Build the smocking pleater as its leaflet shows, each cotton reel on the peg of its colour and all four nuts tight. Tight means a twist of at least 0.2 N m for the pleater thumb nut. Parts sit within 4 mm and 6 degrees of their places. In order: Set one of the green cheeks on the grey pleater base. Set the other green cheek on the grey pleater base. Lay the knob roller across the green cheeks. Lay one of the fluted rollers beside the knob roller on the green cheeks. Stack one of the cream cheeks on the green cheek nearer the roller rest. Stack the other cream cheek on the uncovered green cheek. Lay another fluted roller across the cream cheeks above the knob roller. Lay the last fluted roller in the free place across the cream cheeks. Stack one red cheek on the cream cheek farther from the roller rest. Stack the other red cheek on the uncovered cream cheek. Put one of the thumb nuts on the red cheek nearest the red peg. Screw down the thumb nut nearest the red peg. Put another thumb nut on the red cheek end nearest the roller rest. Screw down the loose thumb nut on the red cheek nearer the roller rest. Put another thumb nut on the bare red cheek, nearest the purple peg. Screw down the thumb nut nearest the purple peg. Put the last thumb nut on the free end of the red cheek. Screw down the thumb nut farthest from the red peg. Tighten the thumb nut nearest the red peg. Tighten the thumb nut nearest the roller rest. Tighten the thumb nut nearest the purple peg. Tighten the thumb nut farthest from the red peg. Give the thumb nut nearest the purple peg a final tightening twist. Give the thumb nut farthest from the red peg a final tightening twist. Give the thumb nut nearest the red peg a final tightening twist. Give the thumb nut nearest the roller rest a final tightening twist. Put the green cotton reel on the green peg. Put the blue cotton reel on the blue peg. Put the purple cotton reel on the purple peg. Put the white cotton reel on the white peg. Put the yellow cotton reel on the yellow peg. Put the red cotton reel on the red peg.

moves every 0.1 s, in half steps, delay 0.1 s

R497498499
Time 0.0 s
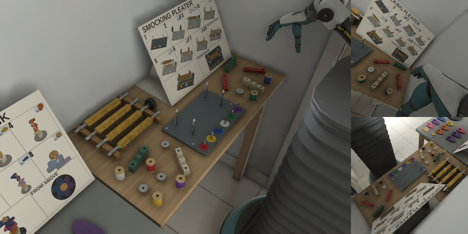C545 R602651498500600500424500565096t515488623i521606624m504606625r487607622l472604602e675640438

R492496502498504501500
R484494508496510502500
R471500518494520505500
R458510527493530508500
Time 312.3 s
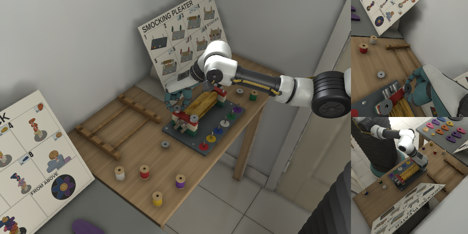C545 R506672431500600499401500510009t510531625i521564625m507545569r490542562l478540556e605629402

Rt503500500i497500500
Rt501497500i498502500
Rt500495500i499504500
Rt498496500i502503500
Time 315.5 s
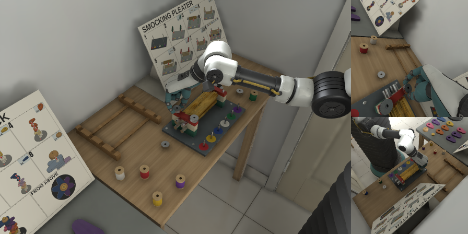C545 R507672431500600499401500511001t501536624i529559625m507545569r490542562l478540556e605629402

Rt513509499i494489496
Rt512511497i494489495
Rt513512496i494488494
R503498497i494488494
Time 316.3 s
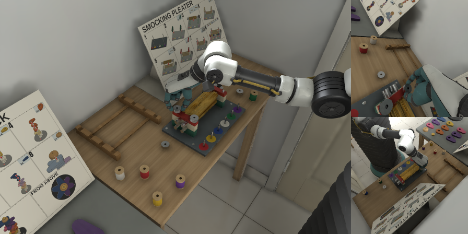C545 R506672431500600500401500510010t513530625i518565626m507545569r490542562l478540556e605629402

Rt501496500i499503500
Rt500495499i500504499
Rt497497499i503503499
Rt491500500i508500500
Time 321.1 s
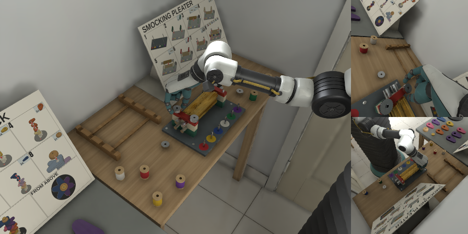C545 R507672431500600499401500511007t499532624i531562625m507545569r490542562l478540556e605629402

Rt513510500i493488497
hold
Rt513509499i494489496
hold
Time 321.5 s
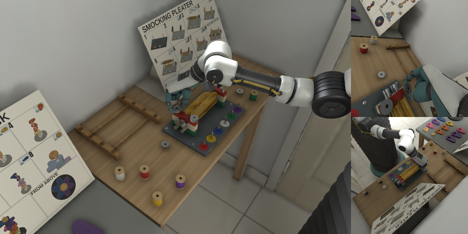C545 R507672431500600499401500510003t502534625i528560626m507545569r490542562l478540556e605629402

Rt512511497
Rt512511497i494489495
Rt512512497
Rt512512497
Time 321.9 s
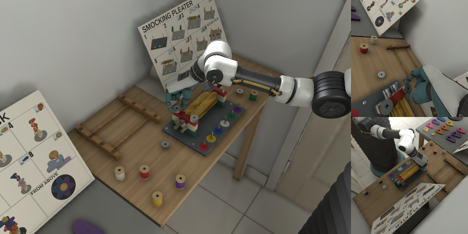C545 R506672431500600499401500510006t504533625i526561626m507545569r490542562l478540556e605629402

hold
Rt501500500i499500500
Rt499498500i500502500
Rt498496500i501504500
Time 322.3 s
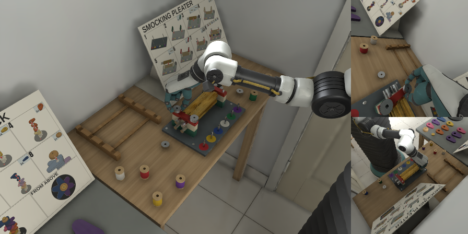C545 R506672431500600499401500510008t507531625i523563626m507545569r490542562l478540556e605629402

Ri502503499
Rt496500500i504500500
Rt494503500i505497500
Rt494505500i506495500
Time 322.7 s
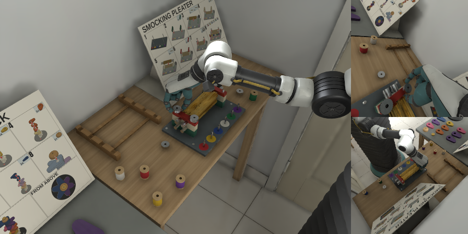C545 R507672431500600500401500510013t504528625i526567625m507545569r490542562l478540556e605629402

Rt497506499i503495499
Rt503508499i498492498
Rt510512499i494488497
Rt512514498i493485496
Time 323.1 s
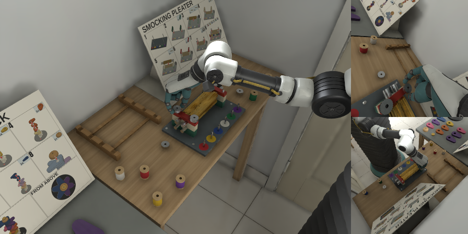C545 R507672431500600500401500511003t499535624i530561625m507545569r490542562l478540556e605629402

Rt513509500i494489497
Rt512509499
hold
hold
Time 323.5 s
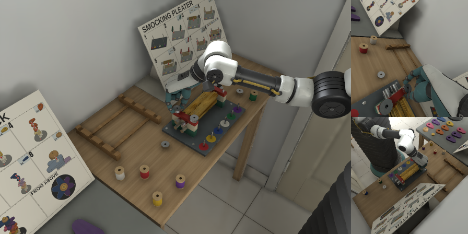C545 R506672431500600499401500511003t503534625i528560626m507545569r490542562l478540556e605629402

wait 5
Rt507512498
Rt501504499i499496498
Rt496498500i503502500
Rt497496500i502503500
Rt502494500i498506500
Rt509493500i491507500
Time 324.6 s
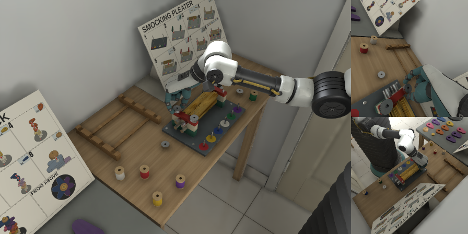C545 R507672431500600499401500510006t500533625i530562626m507545569r490542562l478540556e605629402

Rt513494500i487506500
Rt499500500i501500500
Rt500500501i499500500m500499502r500500501
Rt506498500i496501500m499499504r500500502l501499503
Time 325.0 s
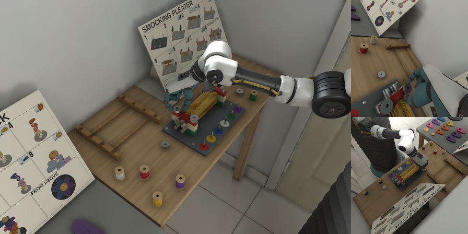C545 R507672431500600500401500511016t509526625i520569626m507545569r490542562l478540556e605629402

Rm499499504
Rt506499499i496499500
Rt502496499i498503499r500499501l500500502
Rl500500501
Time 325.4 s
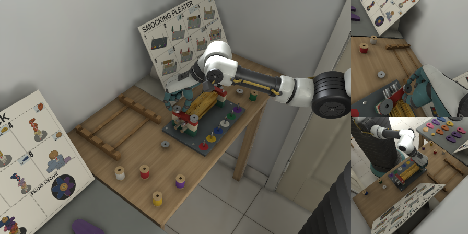C545 R507672431500600499401500511016t515525625i517569626m506544574r490542564l479539559e605629402

Ri499503500
Rr500499501
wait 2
R501480499t500499500i500501500
R506462500501502501500
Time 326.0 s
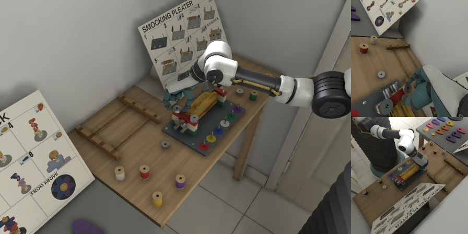C545 R507672431500600499401500511021t515522624i515573626m506544574r490540566l479539560e605629402

R524456516501512501500
R546466533500522500500
R570478552500534500500
R584486563500542500500
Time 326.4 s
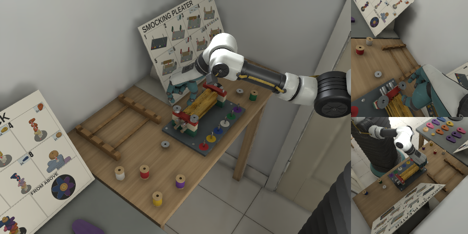C545 R511666434500600500402500518023t515521624i516573626m506544574r490540566l479539560e609630404

R593496569500546500500
R591500570500546500500
R591502570501544499500
R591504570501544499500
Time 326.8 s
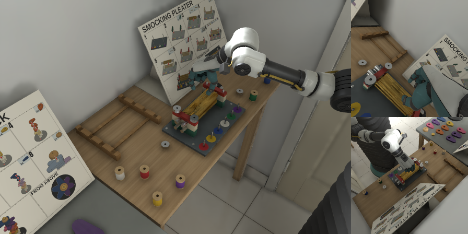C545 R528665448499600500411499546023t515521624i516573626m506544574r490540566l479539560e625633413

R593508569500546500500
R593510569500546500500
R590514569500546500500
R588518567500546500500
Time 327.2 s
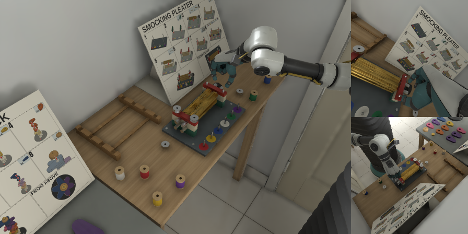C545 R546667462499600500430499571023t515521624i516573626m506544574r490540566l479539560e641631424

R581528563500542500500
R572536556501536499500
R553540540501526499500
R534538523500518500500
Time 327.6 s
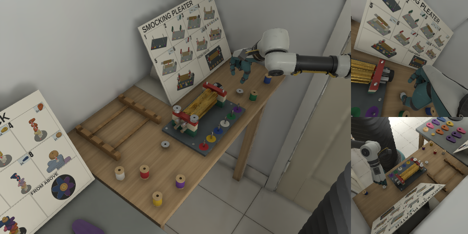C545 R563672475499600500453499588023t515521624i516573626m506544574r490540566l479539560e654624433

R515530510
R506520503
R499506499501500499500
hold
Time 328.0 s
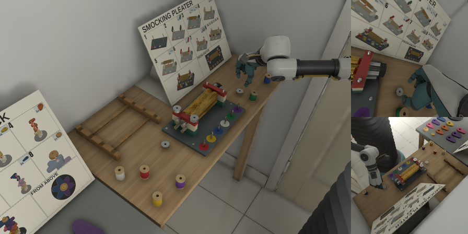C545 R567679479499600500460499592023t515521624i516573626m506544574r490540566l479539560e655625432

hold
R500498497
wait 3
R497498500
hold
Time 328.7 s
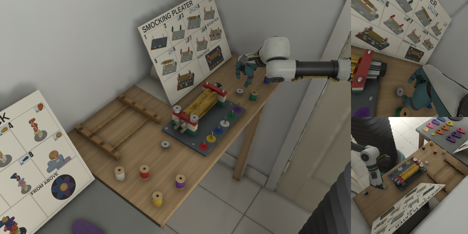C545 R567680479500600501460499592023t515521624i516573626m506544574r490540566l479539560e655625431

hold
hold
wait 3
R500512497
R500528494
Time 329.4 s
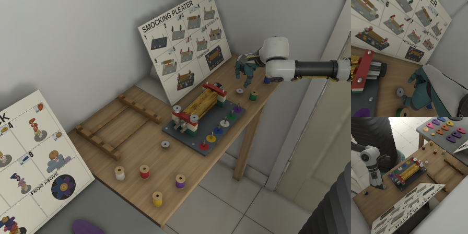C545 R567680479500600501460499592023t515521624i516573626m506544574r490540566l479539560e654626431

R500544494
R499548496
R500542497
R501528499
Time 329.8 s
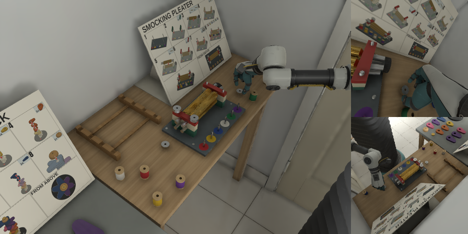C545 R567689478500600501460500592023t515521624i516573626m506544574r490540566l479539560e652629427

R501512499
hold
hold
Rt500504500i500495500
hold
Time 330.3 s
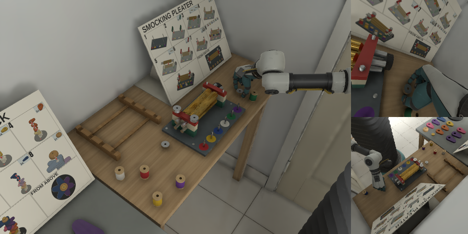C545 R567692478500600501460499592023t515521624i516573626m506544574r490540566l479539560e651630425

Rt500504500i500494500
Rt500503501i500494500
Rt500503501i500494500
Rt500504500i500494500
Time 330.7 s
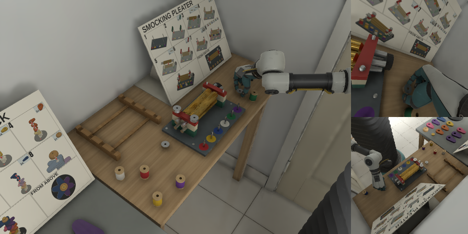C545 R567692478500600501460499592014t515526625i516566626m506544574r490540566l479539560e651630425

Rt500502499i500498499
Rt500508498i500492498r500500499l500500499
Rt501515496i502486496m500500497r500500497l500500497
Rt501519495i502482494l501500497
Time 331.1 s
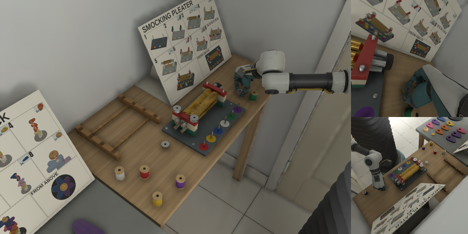C545 R567692478500600501460499592012t515527624i515564626m506544574r490540565l479539559e651630425

Ri503483494m500500497r500500497
Ri503482494m500500497r500500497l501501498
Rm500500497l500500498
Rt501519494m500500497r500500497l500500498
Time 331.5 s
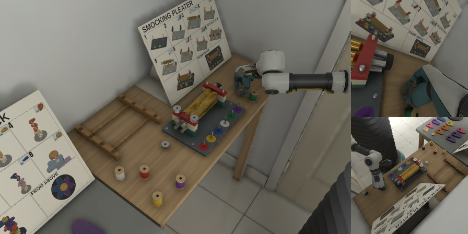C545 R567692478500600501460499592011t515527625i516563625m506544570r491540561l479540556e651630425

Rm500500497r500500497l500500498
hold
R499488499t502518495m500500497r499501498l500501498
R496472496
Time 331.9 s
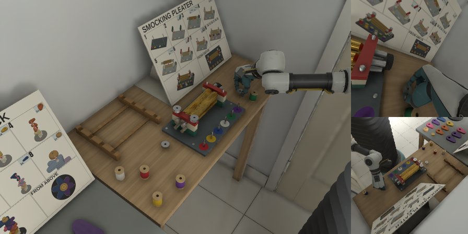C545 R567692478500600501460499592011t515528624i516563626m506544566r491540559l479540553e651630425

R489450486m500500497r500501498l500501498
R475432471
R459424456
R450422446m500501499r499502499l500501499
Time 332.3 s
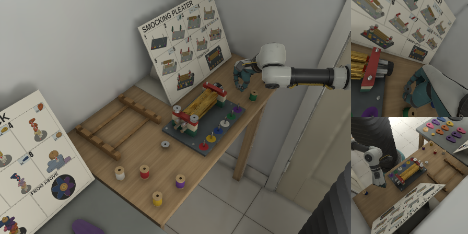C545 R564682475500600501460499592011t515528624i515563626m506544563r490541557l479541551e652629426

R445428441
R448436444
R454448450
R464464460
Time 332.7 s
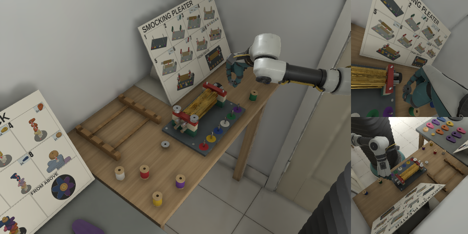C545 R553668464500600501460499592011t515528624i515563626m506545562r490543556l478542551e642633421

R476484473
R487498484
R496504493
R500502497
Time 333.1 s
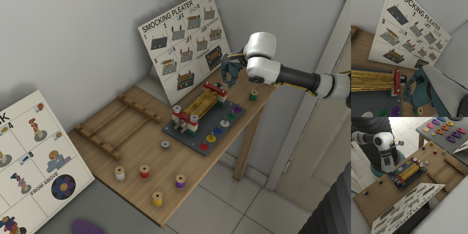C545 R549666459500600501460499592011t515528624i515563626m506545562r490543556l478542551e635635415

hold
hold
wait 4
R500498497
R497500494
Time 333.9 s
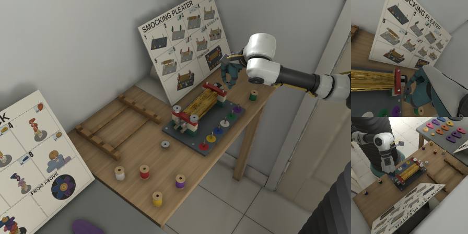C545 R549667459500600501460499592011t515528624i515563626m506545562r490543556l478542551e635635415

R494502494
R493502493
R493502493
R494502491
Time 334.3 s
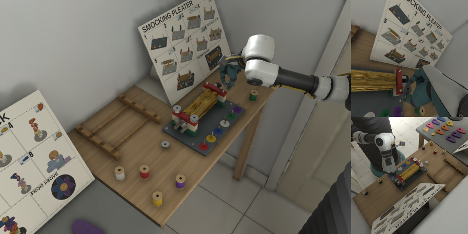C545 R548668459500600501460499592011t515528624i515563626m506545562r490543556l478542551e634635414

R496502493
R496502493
R494504494
R496506496
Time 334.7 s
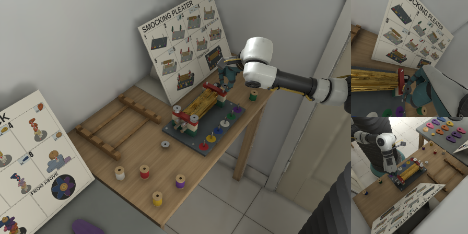C545 R547669458500600501460499592011t515528624i515563626m506545562r490543556l478542551e633636412

R500508497
R501508499
R501506499
hold
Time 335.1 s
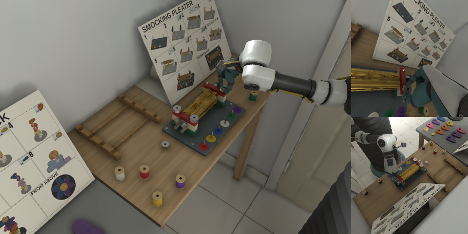C545 R546671457500600501460499592011t515528624i515563626m506545562r490543556l478542551e633636411

hold
Rt501514496i502487496m500500501
Rt500501499i500499499m500500502r500499501l500500501
Rt500495500i501505500r500499502l500499502
Rt496496500i504504500m500500503r500499503
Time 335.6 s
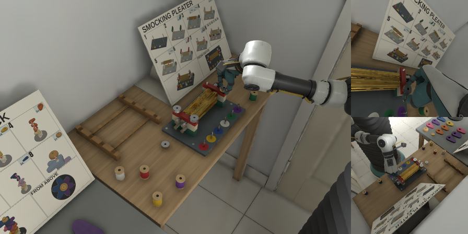C545 R546671457500600501460499592013t515527624i515565625m506545564r490542556l478542551e633636411

Rt490499500i510501500l501499502
Rt485505500i513495500r500500502
Rt487508500i512493500m500500502l501500502
Rt494509500i505492500r500500502
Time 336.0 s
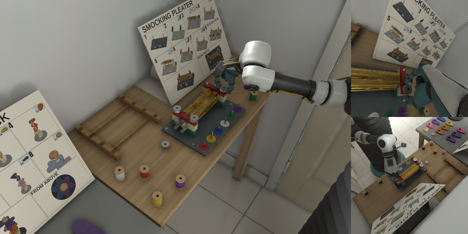C545 R546671457500600501460499592013t503526624i528565626m506545566r490542559l478541553e633636411

Rt504512500i497489498
Rt511514499i492485496
Rt514510499m500500501
Rt514509499i494489496
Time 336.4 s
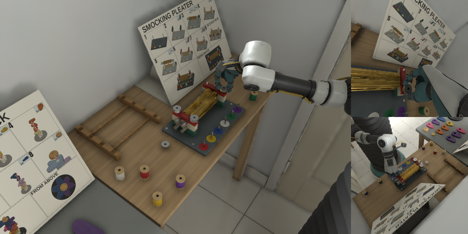C545 R546671457500600501460499592003t501533625i529557626m506545568r490542561l479541555e633636411

hold
Rt513511497i493489495r500500501l500500501
Rt513513496
Rt513514495i493488494
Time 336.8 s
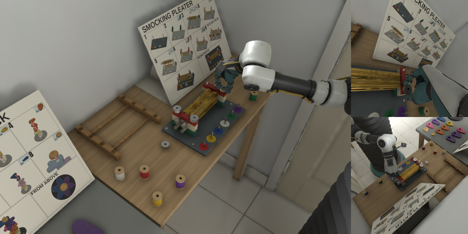C545 R546671457500600501460499592007t506530625i526559626m506545568r490542561l478541555e633636411

Rt512515495i494487494
Rt511516495i495486495
Rt509517495i497485495
Rt502501499i497501500
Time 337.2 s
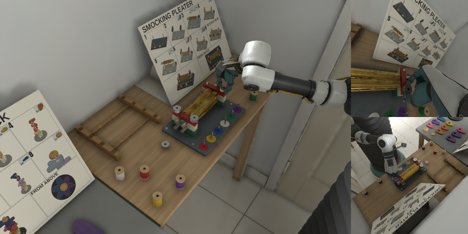C545 R546671457500600501460499592011t516528625i517563626m506545568r490542562l478541556e633636411

Rt500498500i498503500
Rt499496500i499505500
Rt497497500i501503500
Rt491499500i507501500
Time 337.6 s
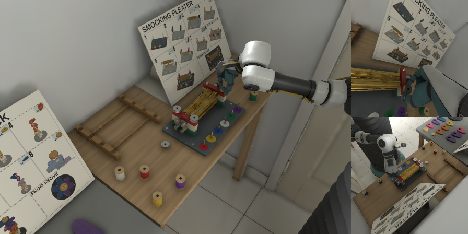C545 R546671457500600501460499592016t517525625i515567626m506545568r490542562l478541556e633636411

R501498499t486503500i513497500m500499501
Rt484507499i514493499
Rt490508499i509492499
Rt500510500i501490499
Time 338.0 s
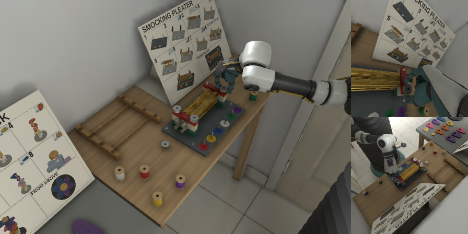C545 R547671458500600501460499592010t501528624i530563626m506544569r490542562l478541556e633636411

Rt508513499i494487497
Rt512515498i492485495
Rt513510499i493489496
Rt513509499
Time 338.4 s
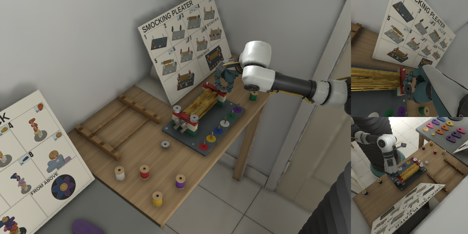C545 R547671457500600501460499592002t502534625i529557625m506544569r490542562l478541556e633636411

Rt513510498i493489495
Rt513511497i493489495
Rt514512496i493488494
Rt514514495i494487494
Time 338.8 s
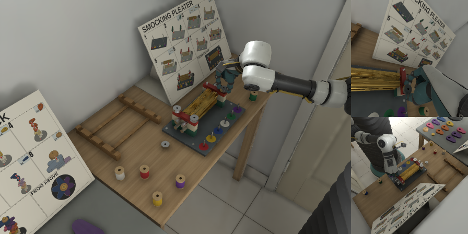C545 R546671458500600501460499592008t506530625i524561626m506544569r490542562l478541556e633636411

hold
Rt511517495i497485495
hold
Rt503499500i497501500
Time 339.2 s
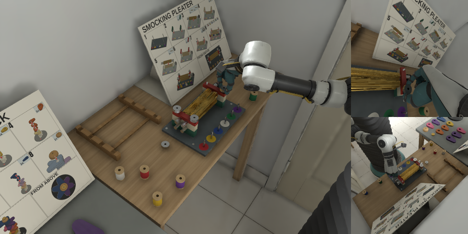C545 R547672458500600501460499592011t515527625i516563626m506544569r490542562l478541556e633636411

Rt501496500i499504500
Ri500504500
Rt495498500i505502500
Rt488501500i511499500
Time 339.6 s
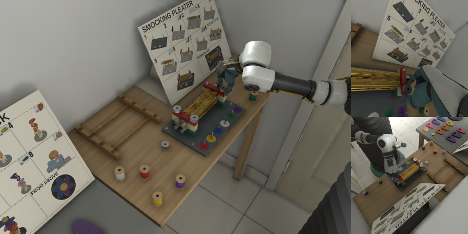C545 R547671457500600501460499592016t517524625i515567626m506544569r490542562l478541556e633636411

Rt483506500i514495500
Rt486508499i512493499
Rt495510499i504491499
Rt506512499i496488498
